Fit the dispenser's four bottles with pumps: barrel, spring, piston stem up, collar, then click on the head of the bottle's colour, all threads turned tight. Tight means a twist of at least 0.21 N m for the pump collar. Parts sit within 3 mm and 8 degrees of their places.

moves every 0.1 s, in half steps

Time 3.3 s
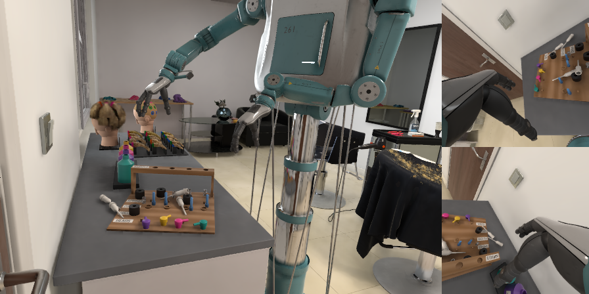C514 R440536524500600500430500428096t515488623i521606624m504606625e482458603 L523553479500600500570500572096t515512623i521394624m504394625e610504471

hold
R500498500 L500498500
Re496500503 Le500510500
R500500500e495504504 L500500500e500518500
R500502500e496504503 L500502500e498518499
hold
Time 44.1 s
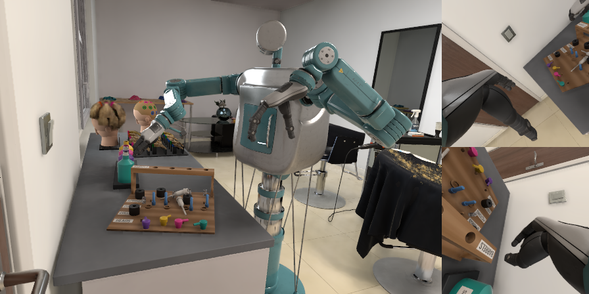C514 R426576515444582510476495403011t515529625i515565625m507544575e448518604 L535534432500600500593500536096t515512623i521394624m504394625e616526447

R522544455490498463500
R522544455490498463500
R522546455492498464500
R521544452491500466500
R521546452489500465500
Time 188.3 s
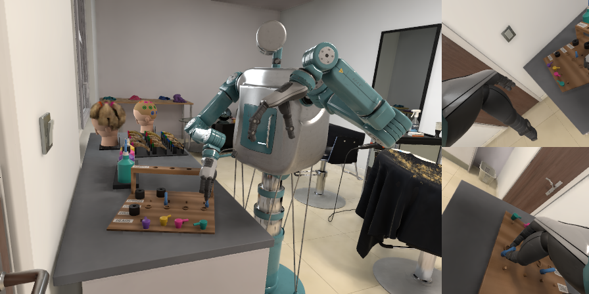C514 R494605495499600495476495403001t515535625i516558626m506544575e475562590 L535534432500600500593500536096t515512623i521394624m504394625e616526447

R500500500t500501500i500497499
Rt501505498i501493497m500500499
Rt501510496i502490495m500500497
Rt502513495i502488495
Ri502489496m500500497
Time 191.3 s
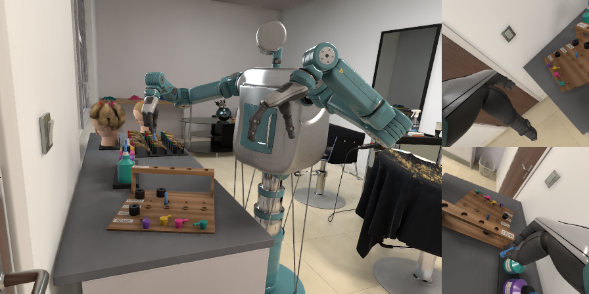C514 R430557549511599508476510403000t515536624i517555626m506545563e452530633 L535534432500600500593500536096t515512623i521394624m504394625e616526447

R415512570506500497500
R416516568506500497500
R416520568506500497500
R416524568506500497500
R417524567505500498500
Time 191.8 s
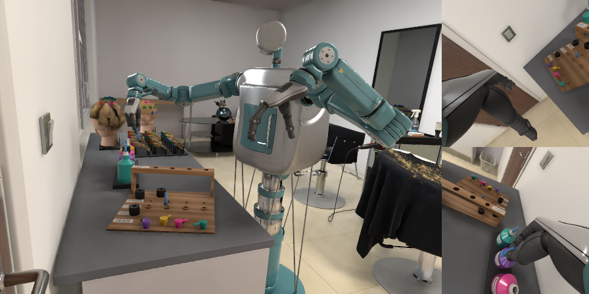C514 R407562568515598513477516404000t515536624i517555626m506545563e452527635 L535534432500600500593500536096t515512623i521394624m504394625e616526447

R423520563504500497500
R430520558504500497500
R449518541
R472518523504500502500
R488512510
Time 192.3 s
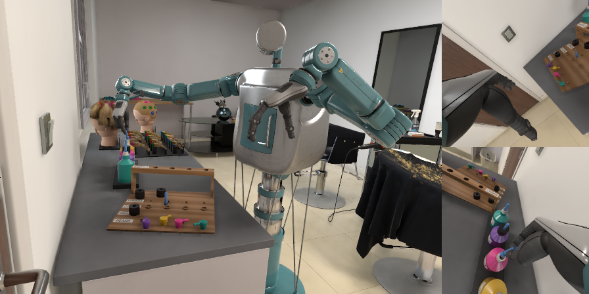C514 R392567581518597515477519404000t515536624i517555626m506545563e449525628 L535534432500600500593500536096t515512623i521394624m504394625e616526447

R496504503502500501500
hold
hold
hold
hold
R500506500497500501500
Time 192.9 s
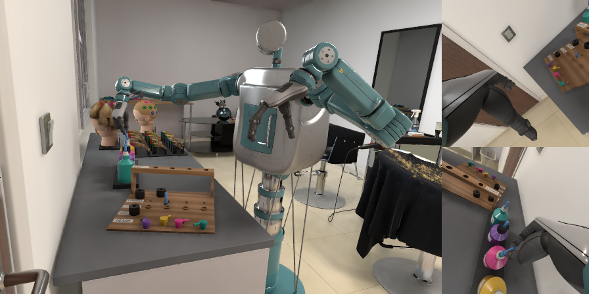C514 R392568582517597516477519405000t515536624i517555626m506545563e449524628 L535534432500600500593500536096t515512623i521394624m504394625e616526447

R500512500
R500512500497502501500
R501510498
R500510500
R498508499
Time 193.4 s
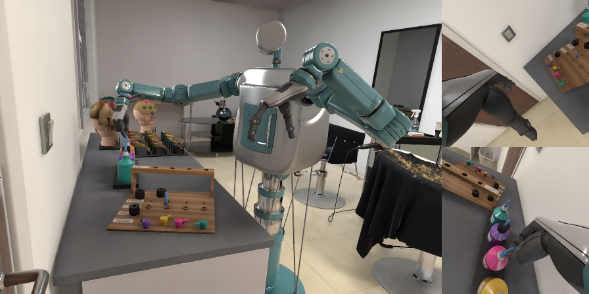C514 R392571582517598514476518404000t515536624i517555626m506545563e450526629 L535534432500600500593500536096t515512623i521394624m504394625e616526447

R498506499
R496504498
hold
R499504497497498501500
R504504505490498510500
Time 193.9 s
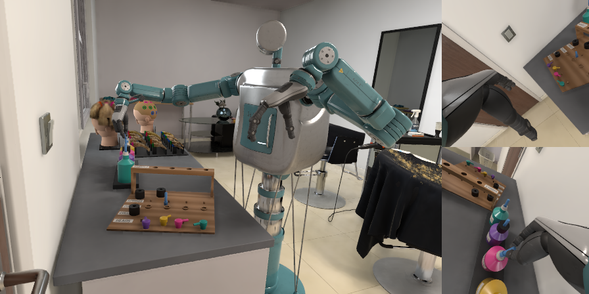C514 R391572581515598512477516404000t516536624i517555626m506545563e450526628 L535534431500600500593500536096t515512623i521394624m504394625e616526447

R510504510481500522500
R515506515477500526500e534518593
R515508515476500523500
R510506507485500515500
hold
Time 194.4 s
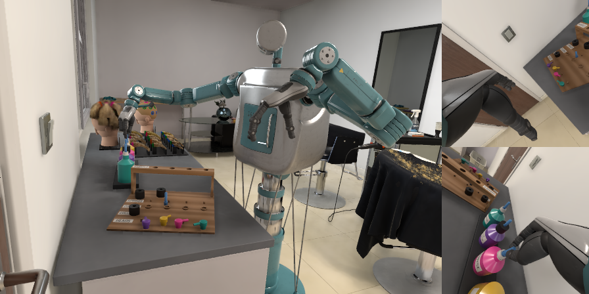C514 R393572583497600497476496403000t516536624i517555626m506545563e457530646 L535533432500600500593500536096t515512623i521394624m504394625e616526447

hold
hold
R502510501
R502516501
R500518500
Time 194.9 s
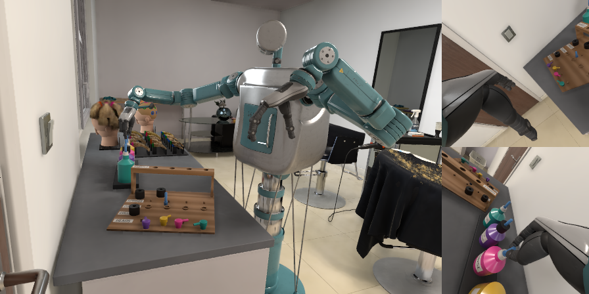C514 R394574583497600496476496403000t516536624i517555626m506545563e458531647 L535534432500600500593500536096t515512623i521394624m504394625e616526447

R500518500
hold
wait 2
R500506500t502509497i501492497
R500502500t501503499i500497499
R500502500t500499500i500501500
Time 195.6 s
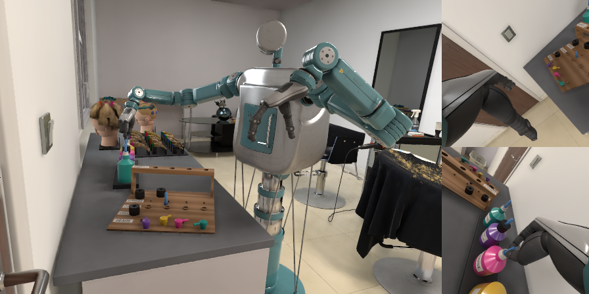C514 R393575583497600496476496403000t516536624i517555626m506545563e458531646 L535534432500600500593500536096t515512623i521394624m504394625e616526447

Rt500499500i500501500
Rt500498500i500502500
Rt500498500i500502500
Rt500494500i499507500m500500502
Rt500496500
R500498500t500498500m500499507
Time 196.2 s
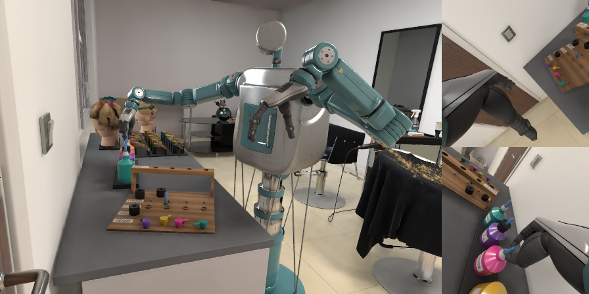C514 R393575583497600497476496403009t515530624i516562626m506545564e458531646 L535534432500600500593500536096t515512623i521394624m504394625e616526447

R500496500m500499504
R500484500m500499507
R500468500500502500500m500500505
R505446491500508500500m500500505
R515434481500514500500
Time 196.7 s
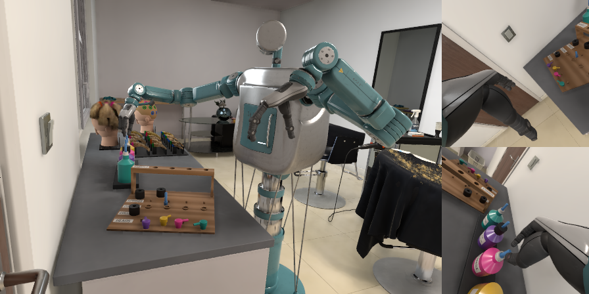C514 R394568582497600497473496404009t515530624i516564626m507544573e457529647 L535533432500600500593500536096t515512623i521394624m504394625e616526447

R534454453498522499500
R555482427498528499500
R564500414500530500500
R565502412498532499500
R566504411498532499500
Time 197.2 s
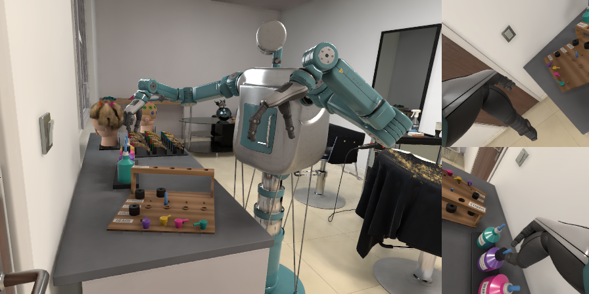C514 R405562566496600498453496412009t515530624i516564626m507544574e457529646 L535534432500600500593500536096t515512623i521394624m504394625e616526447

R563504411498532499500
R563508411498532499500
R564514414498532499500
R564522414498532499500
R561526415500532500500e499534409
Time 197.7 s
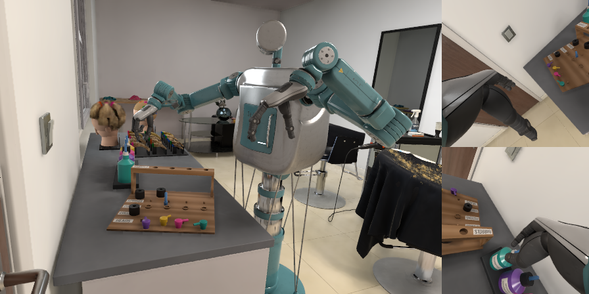C514 R424566540496600497427495431009t515530624i516564626m507544574e454539628 L535533432500600500593500536096t515512623i521394624m504394625e616526447

R561532417500532500500e506532404
R560536418499532502500e515534399
R559542420499530502500
R559546420500530500500
R558548422500530500500
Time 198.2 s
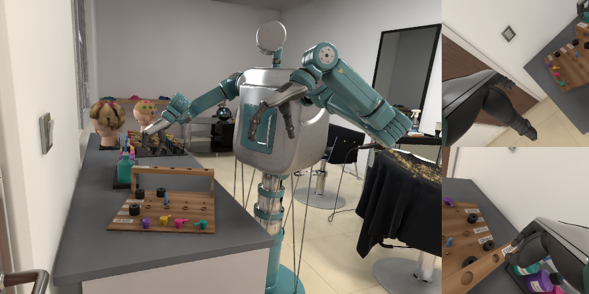C514 R438575520495600498412495453009t515530624i516564626m507544574e459548601 L535534432500600500593500536096t515512623i521394624m504394625e616526447

R558550422497530501500
R558550422497532501500
R556550426500530500500e562508406
R547556437500528500500e558504422
R536560454499524502500e547500441
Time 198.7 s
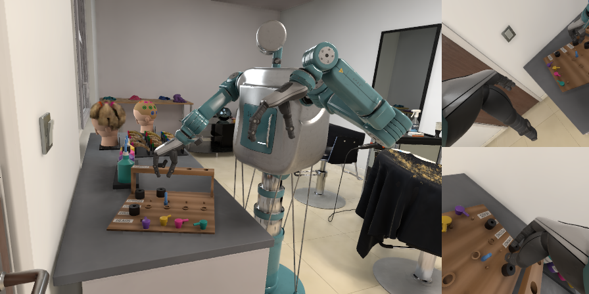C514 R453588500495600500402495480009t515530624i516564626m507544574e474552576 L535534432500600500593500536096t515512623i521394624m504394625e616526447

R519552476499514502500e526496469
R504536493499506502500e510498490
R498520499498502499500e503502499
hold
R500500500
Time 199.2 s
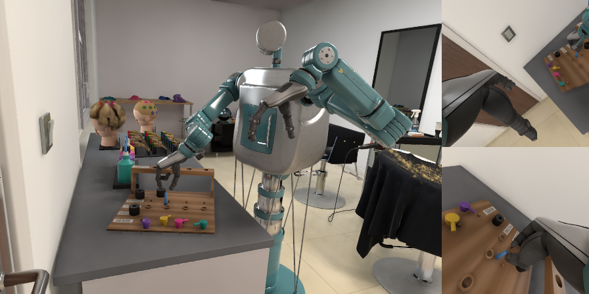C514 R456598495494600500401494490009t515530624i516564626m507544574e478552571 L535534432500600500593500536096t515512623i521394624m504394625e616526447

R499500502500500500500
R499500502
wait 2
R501508498
R501518498e499496497
R500526500e497494496
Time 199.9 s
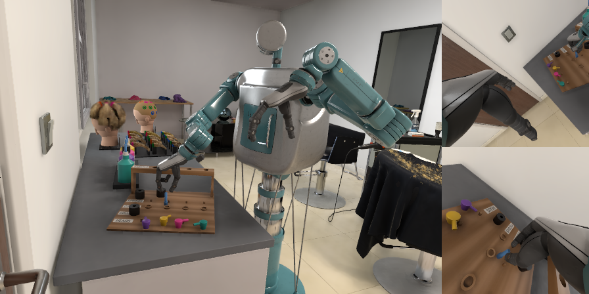C514 R456601495494600500401494489009t515530624i516564626m507544574e478551571 L535533432500600500593500536096t515512623i521394624m504394625e616526447

R497526501500502500500t500502500i500496500e499496497
R498522499t500505500i500494500e500498496
R501518498i501493500e499498497
Rt500504500i501493500
R500504500t500504500i501493500
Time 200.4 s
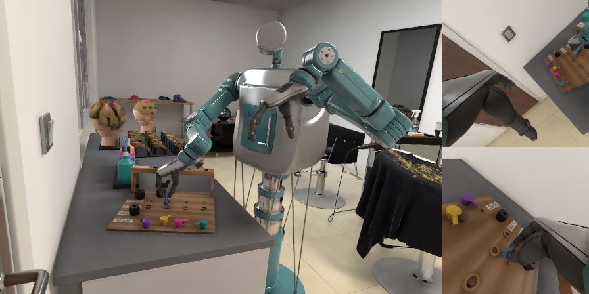C514 R456605495494600500401494490001t515535624i516557626m507544574e478551570 L535534432500600500593500536096t515512623i521394624m504394625e616526447

Rt500502500
Rt500504499i501494498m500500499
Rt501508497i502490496m500500497
Rt501513496i502488495
Rm500500497
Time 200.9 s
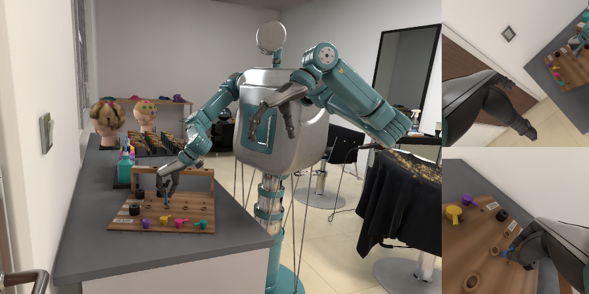C514 R456605495494600500401494490000t515535624i517554626m507544572e478551570 L535534432500600500593500536096t515512623i521394624m504394625e616526447

Rt501513496i501487496m500500497
Ri502487495m500500497
Rm500500497
Rt501509497i501490496
Rt501503499i500497499m500500501
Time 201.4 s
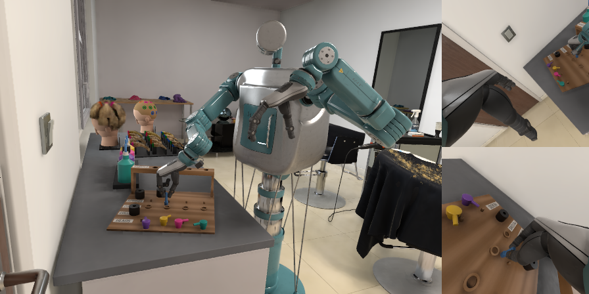C514 R456605495494600500401494490000t515536624i516555626m507544567e478551570 L535534432500600500593500536096t515512623i521394624m504394625e616526447

Rt500499500i499501500e494492499
Rt500499500i500501500
Rt500498500i500502500
Rt500498500i500502500
Rt500494500i499507500m500500501
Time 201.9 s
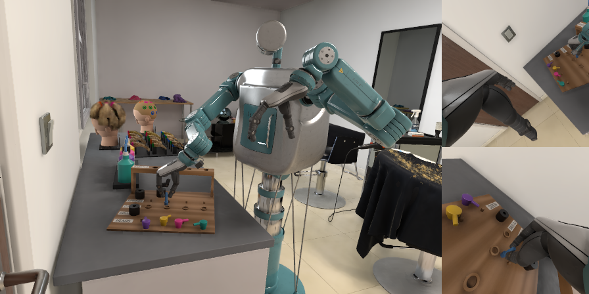C514 R456606495494600500401494490003t515533624i516558626m507544569e477550570 L535534432500600500593500536096t515512623i521394624m504394625e616526447

R500498500i499507500m500500502
Rt500497500i499505499m500499503
Rt501501500m500499503
Rm500500502
Rt500501500m500501502
Re496492500
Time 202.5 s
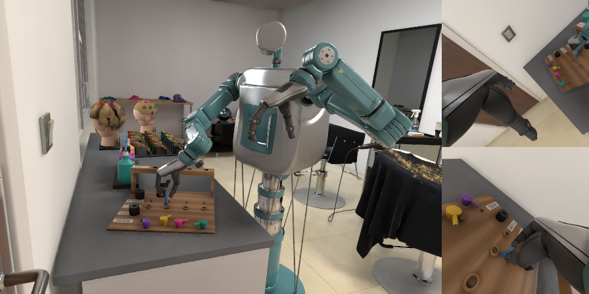C514 R456605495494600500401494490009t515530624i515564625m507543573e477550570 L535534432500600500593500536096t515512623i521394624m504394625e616526447

hold
hold
hold
R500498500
R500484500
R500470500
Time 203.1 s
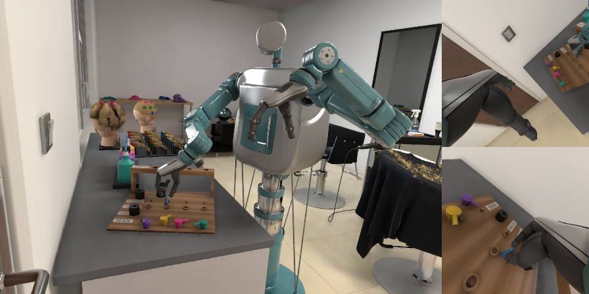C514 R456604495494600500401494490009t515530624i515564625m507544574e476548570 L535534432500600500593500536096t515512623i521394624m504394625e616526447

R500464500
R500468500
R500482500
R500494500
hold
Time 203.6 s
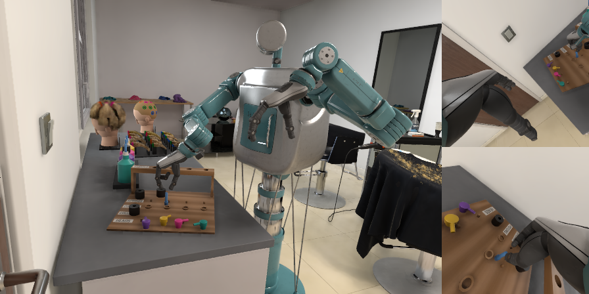C514 R456598495494600500401494490009t515530624i515564625m507544574e474547570 L535534432500600500593500536096t515512623i521394624m504394625e616526447

hold
hold
R500510500
R500520500
R502528501
R502528501t500503500i500498500
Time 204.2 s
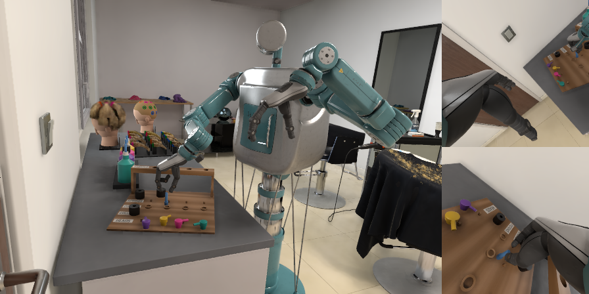C514 R456601495494600500401494490009t515530624i515564625m507544574e476548570 L535534432500600500593500536096t515512623i521394624m504394625e616526447

R500524500t500505500i500496500
R500518500t500505500
R500512500t500505500i501496500
Rt500505500i501496500
Rt500505500i501496500
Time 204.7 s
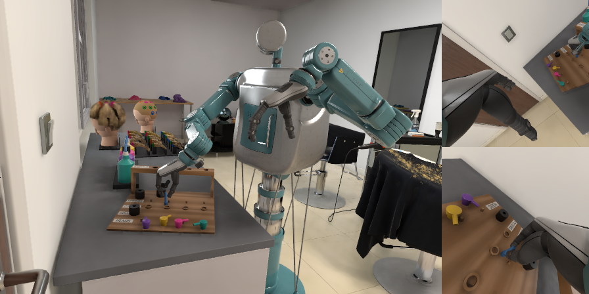C514 R456605495494600500401494490001t515536625i516559625m507544574e477549570 L535534432500600500593500536096t515512623i521394624m504394625e616526447

Rt500501500i500499500
Rt500504498i500495498m500500499
R500500500t501509497i501491497m500500497
Rt502512496i502489496
Rt501511496m500500497
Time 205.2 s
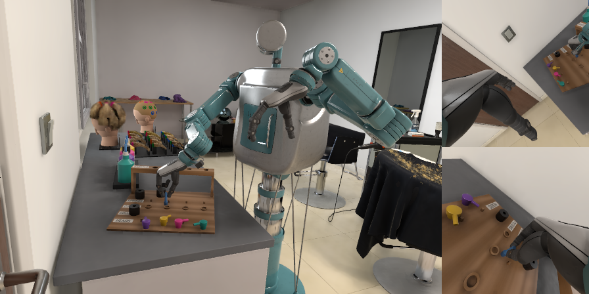C514 R456605495494600500401494490000t515538624i516557625m507544572e477549570 L535534432500600500593500536096t515512623i521394624m504394625e616526447

Rt501512496i502489496m500500497
Rt501511496m500500497
R500498500m500500497
R500484500
R500464500m500500497e484484500
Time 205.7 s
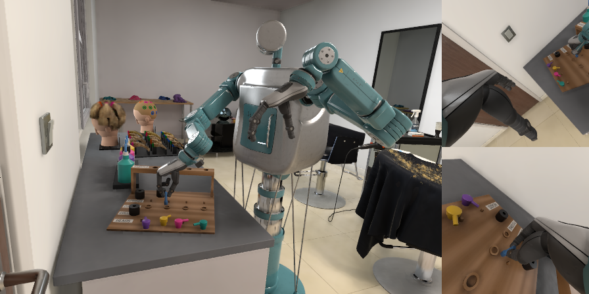C514 R456604495494600500401494490000t515538624i516557625m507544568e477549570 L535534432500600500593500536096t515512623i521394624m504394625e616526447

R499436502499502497500
R494414506499504497500m500500497
R481410526497504496500
R466416550497506496500m500501498
R453428570498508495500e444478558
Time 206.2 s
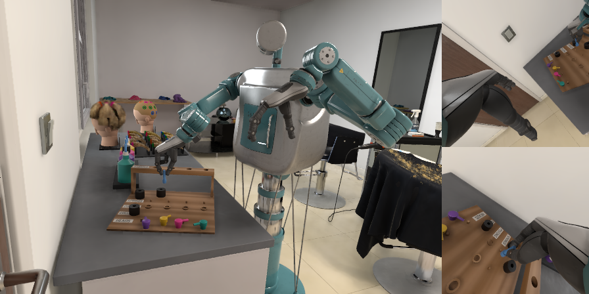C514 R453583500496600498400496494000t515538624i516557625m507545564e468543575 L535534431500600500593500536096t515512623i521394624m504394625e616526447

R448440581498508495500e445480568
R444446583498508495500e451482574
R444446583498508495500
R445444582497506496500
R444446583497506496500
